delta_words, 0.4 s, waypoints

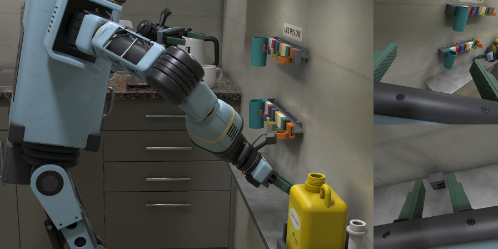R 278 516 1324, 81 58 7, 9 -1 -100, 34. L 23 202 1989, 81 7 -59, -59 9 -80, 110. Base. Camera 572, 0 25 97, 100 -2 0

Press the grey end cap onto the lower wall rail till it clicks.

R right 20 down 23 away 2 ccw 1 L right 0 B500500500
